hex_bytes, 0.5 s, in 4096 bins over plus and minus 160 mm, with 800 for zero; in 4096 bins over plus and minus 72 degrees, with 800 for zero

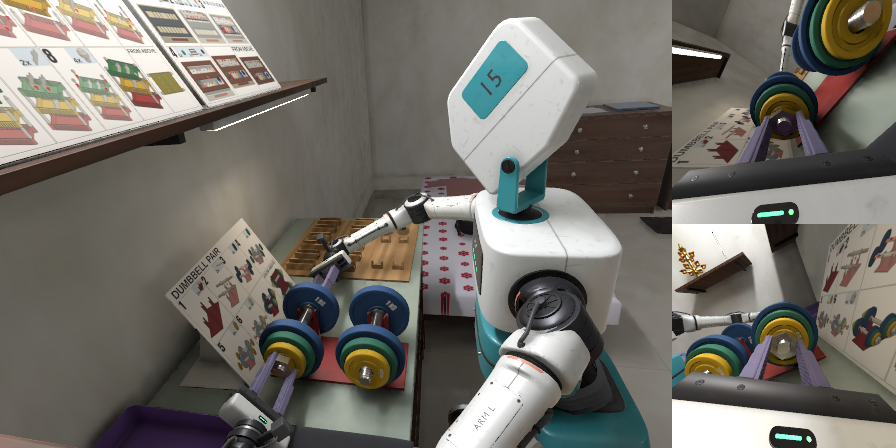R -111 594 906, -23 0 -97, -82 54 19, 44. L -176 594 637, 18 7 98, 65 74 -17, 45. Base. Camera 695, -4 40 92, 99 10 0

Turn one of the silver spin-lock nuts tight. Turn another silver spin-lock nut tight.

7F97F87DF8037FA6E88D48028077DD7FD8026E78EE800800800
